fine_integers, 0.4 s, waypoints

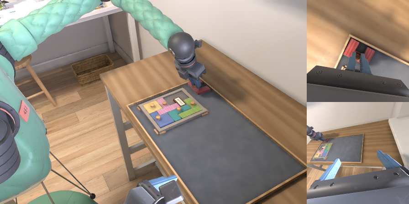R 433 -571 1000, 80 28 -52, 30 -95 -6, 110. L 753 -21 800, 33 10 -94, 29 -96 0, 13. Camera 297 -813 1460, 25 74 -63, 91 -40 -9
43278,-57063,100027,-25576,-3518,-14165,11000,75275,-2072,80006,-30090,-4422,-5308,1343

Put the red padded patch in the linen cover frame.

43314,-57075,100009,-25563,-3536,-14162,11000,75273,-2056,81006,-30098,-4419,-5318,0
